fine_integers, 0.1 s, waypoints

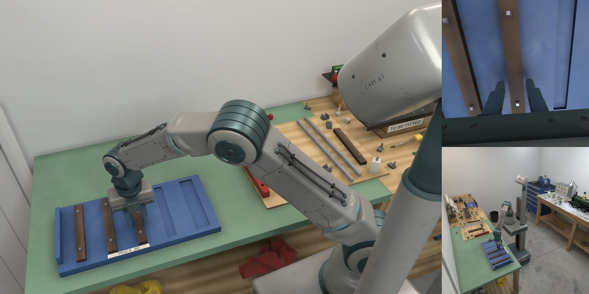R 457 430 50, 1 -1 -100, -8 -100 1, 33. Camera -251 472 846, 72 -30 -63, -40 -92 -1
45725,42992,4968,31274,-1242,130,3297

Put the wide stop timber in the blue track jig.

46284,37949,7933,31266,-1241,120,3297
